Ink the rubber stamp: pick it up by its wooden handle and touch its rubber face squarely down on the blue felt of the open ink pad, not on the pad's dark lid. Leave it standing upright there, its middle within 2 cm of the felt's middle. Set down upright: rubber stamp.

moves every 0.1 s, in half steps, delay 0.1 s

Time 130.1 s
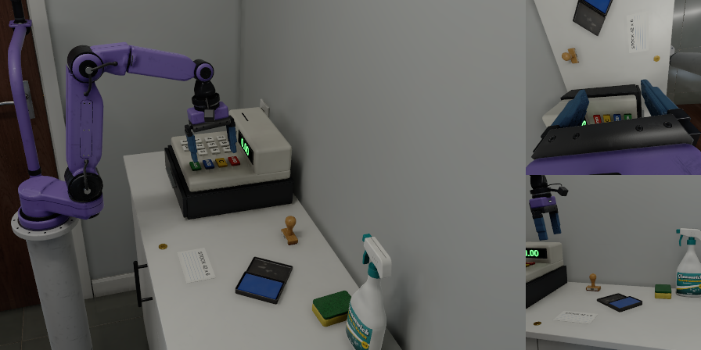C531 R472668557514599493407510465094e404600532

hold
R506504500499498499500
R517510500497494497497
R534520498492486494500
R552530497486480491497
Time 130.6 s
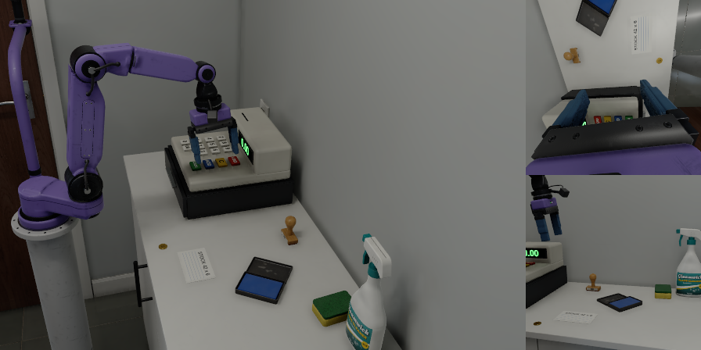C531 R475670557515598492409511461091e405600533

R565538498483476488500
R571540498482474487497
R571542498482472487500
R571544498483472486497
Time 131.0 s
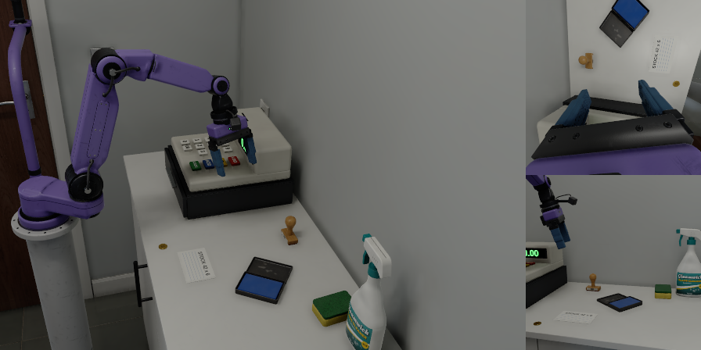C531 R489678556526595483419512443085e415603538

R571544498482472484500
R568544498480472486500
R566546500482472487500
R565548498482472487495
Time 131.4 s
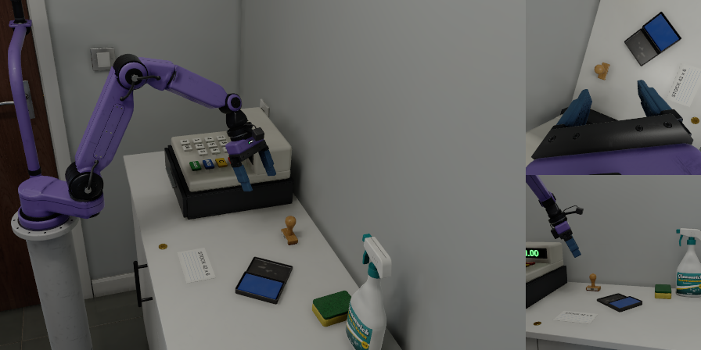C531 R505688556540589477434510425082e426607543

R564552497482472484500
R561554497482474484500
R552552497483474488500
R542550498486476488500
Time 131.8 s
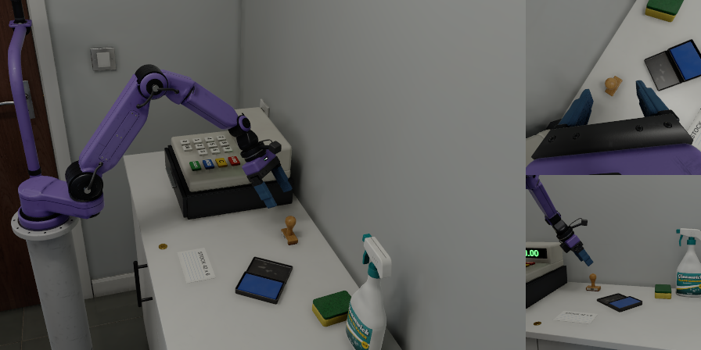C531 R518700555553581475452504412077e436615547

R530540499490482490500
R516526499493490496497
R507514499497494497500
R501506501499498499500
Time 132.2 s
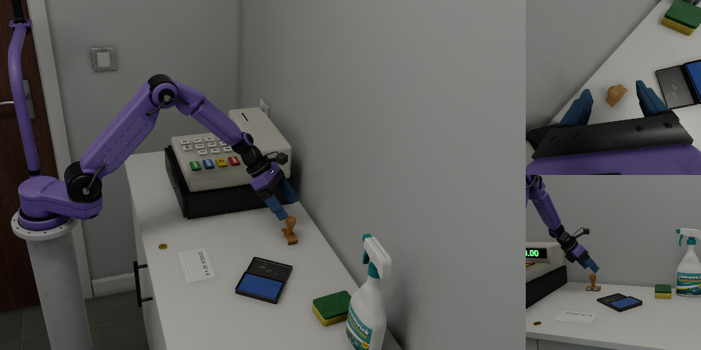C531 R524708555560576476463500407077e442621548

hold
hold
hold
hold
R504516496500500500494
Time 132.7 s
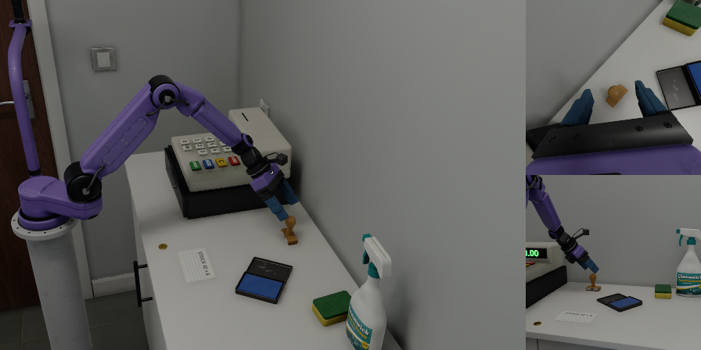C531 R524708555561576476463500407074e443621548

R511534495500500500483
R514546495
R516550493500500500497
R514538495
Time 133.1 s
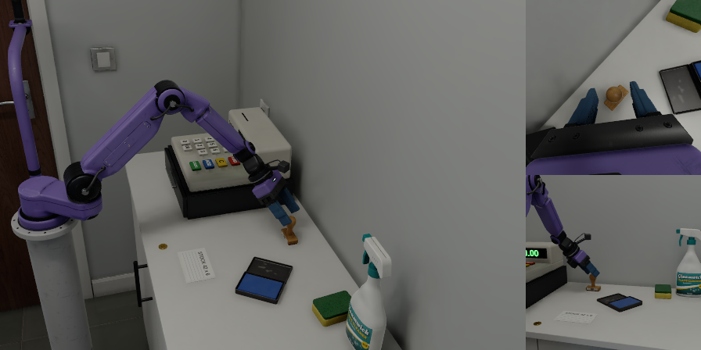C531 R526715554561576476463500407057e446625549

R510522496
R504510499
hold
hold
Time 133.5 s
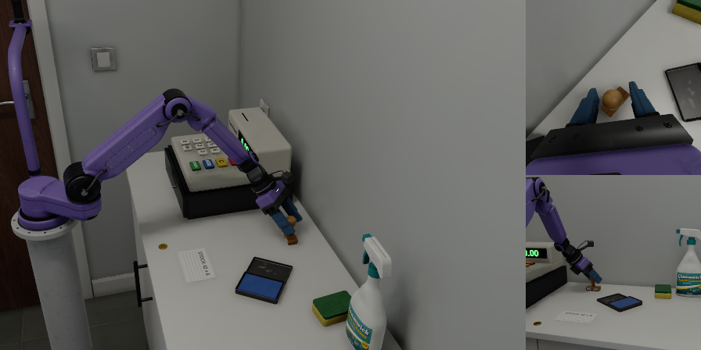C531 R528721553561576476463500407054e450630549

R500500500501500499460
R500500500500500500460
R499500499500500500460
R500500500
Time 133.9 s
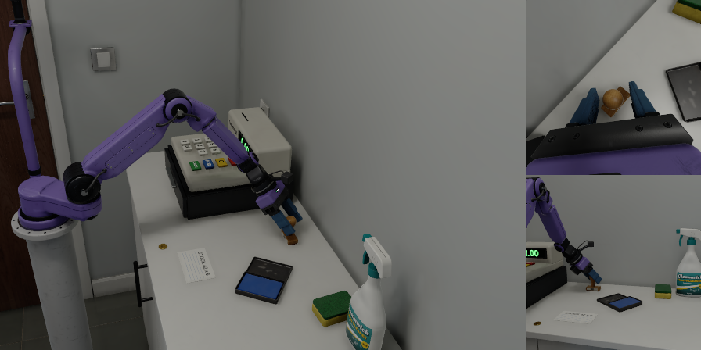C531 R528721553561576476463500407052e450630549

R500500500500500500462
hold
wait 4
R499490499
R497476494500498500500
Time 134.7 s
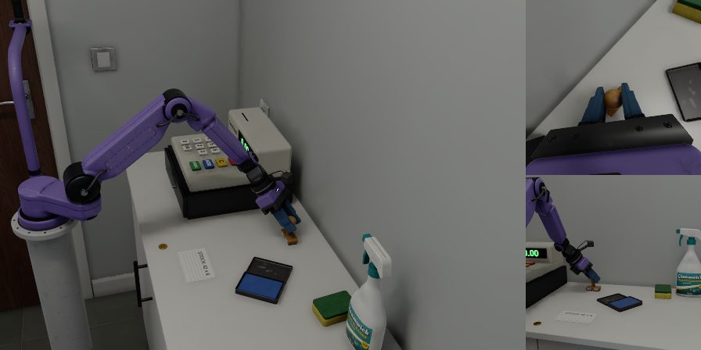C531 R528721553561576476463500407030e449630549

R493460482500490500500
R488450467500480500500
R484454452500470500500
R478464443500464500500
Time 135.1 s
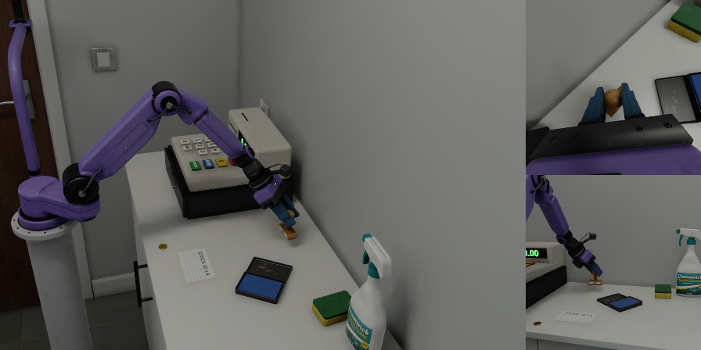C531 R526711548563576483474500403030e445623543

R476474437500464500500
R474482439500466500500
R481490454500474500500
R488496473500484500500
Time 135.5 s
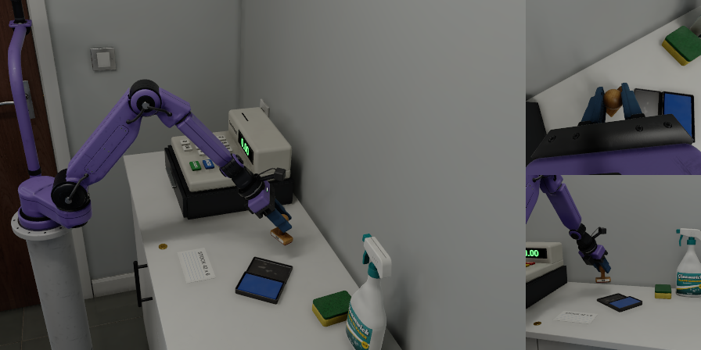C531 R521706534566575500500500400030e437616527

R492500480500490500500
R493498482500490500500
R490500481499490501500
R490500481499490501500
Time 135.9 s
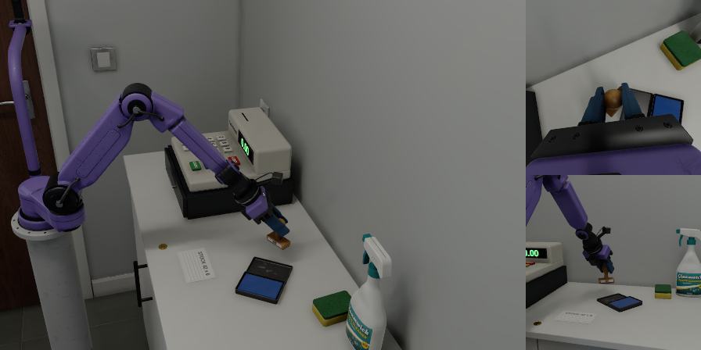C531 R519706530565576506509500400030e434616521

R492498477500490500500
R486498463501480499500e498490472
R477502442501470499500e501486460
R471502427500460497500e501490449
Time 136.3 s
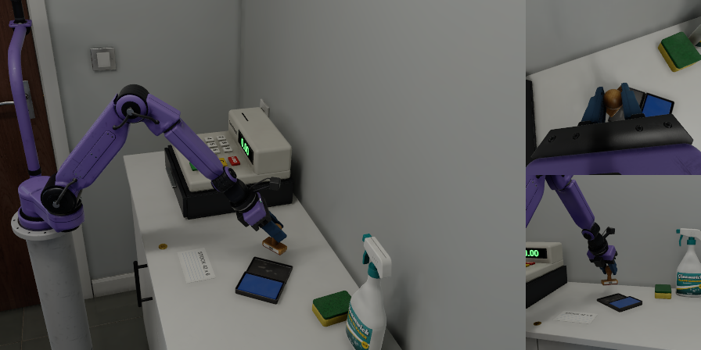C531 R516706524563576514521500402030e432615516

R469510430499460499500e502502448
R471518442499466501500e508510453
R477520450500472500500e512514461
R485520467500482500500
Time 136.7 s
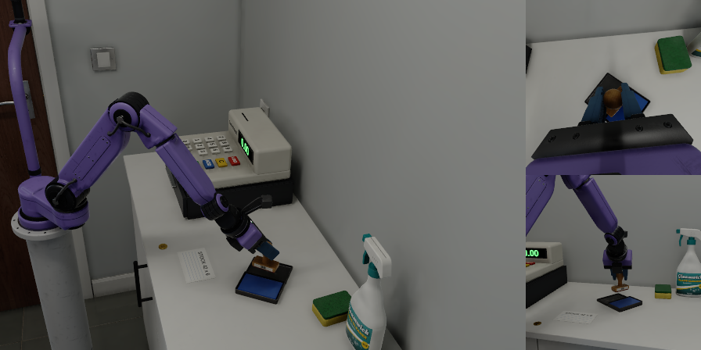C531 R510708509558576531547500412030e433615505

R492516480
hold
R500502497
hold
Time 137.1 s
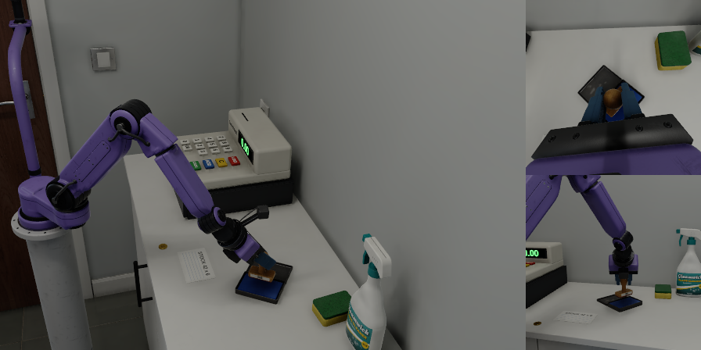C531 R508711505556575534552500414030e435617501

hold
R500512497
R497524494e517510497
R496526493e518512499
R499522496
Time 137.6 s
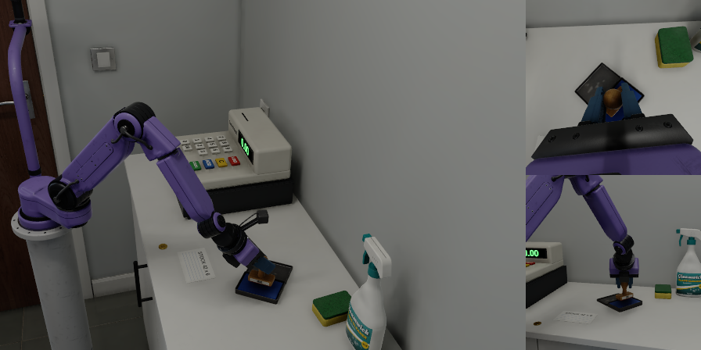C531 R508715504556575534552500414030e436618500

R500518497
R500512500
hold
hold
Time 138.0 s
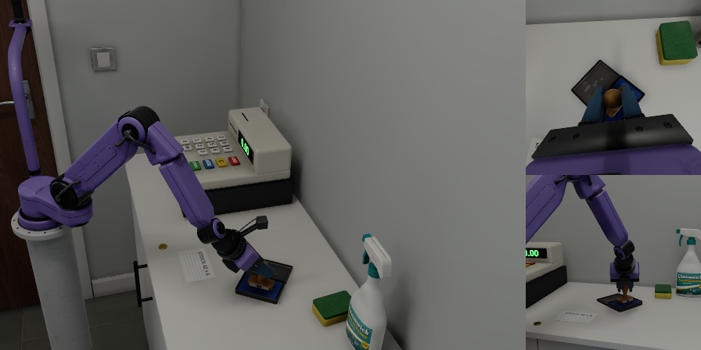C531 R508717504556575534552500414030e439620500

R500500500
hold
hold
hold
R500500500500500500526
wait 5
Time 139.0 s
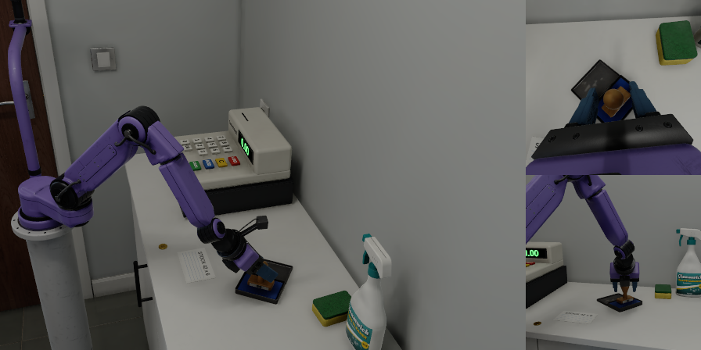C531 R508717504556575534552500414056e438620500

R500500500500500500506
R496490499
R490474496500500500515
R480448488
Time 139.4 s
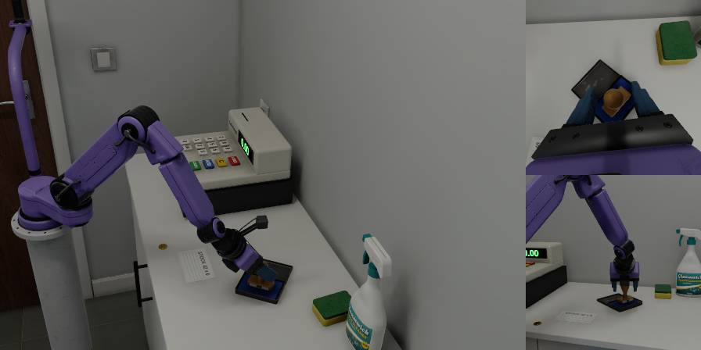C531 R507716504556575534552500414062e438620500

R471422481500500500513
R466418477
R464426477500500500504e443462513
R472446483
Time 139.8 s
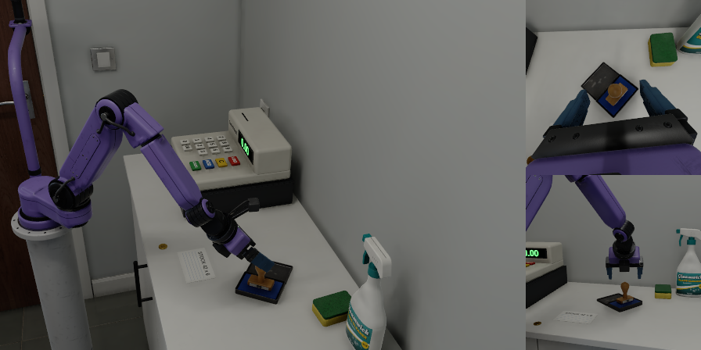C531 R501701500556575534552500414090e426611501

R482468493
R490484496
hold
hold
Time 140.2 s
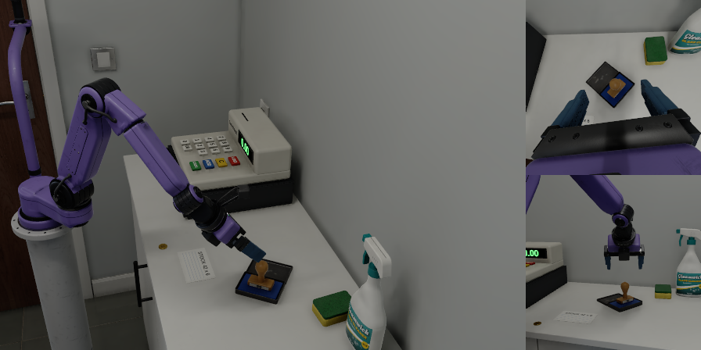C531 R497693497556575534552500414094e419607503

hold
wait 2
R503500500
hold
hold
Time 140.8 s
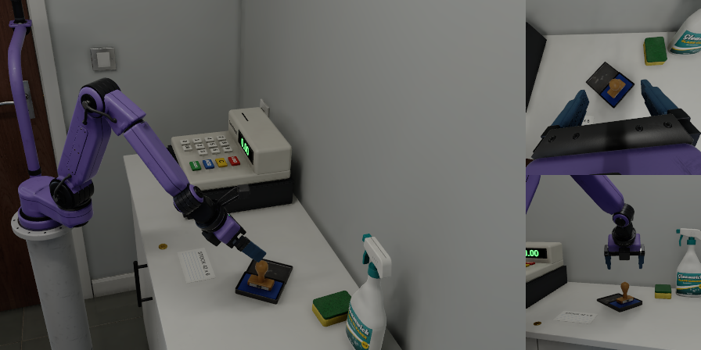C531 R497693497556575534552500414094e419607503

hold
hold
hold
hold
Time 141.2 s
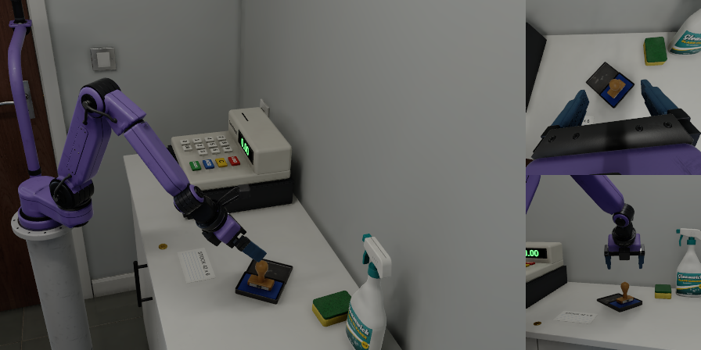C531 R497693497556575534552500414094e420607503

hold
hold
hold
hold
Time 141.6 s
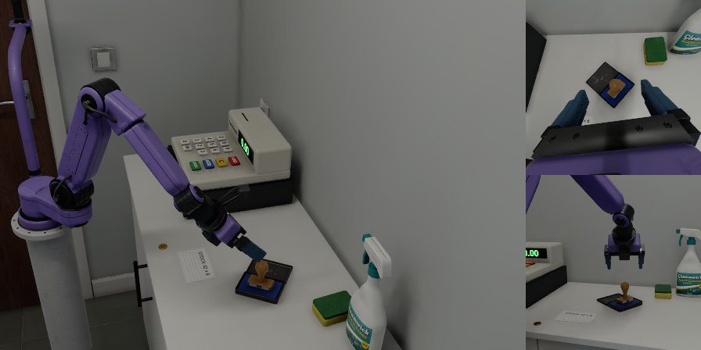C531 R497693497556575534552500414094e419607503

done
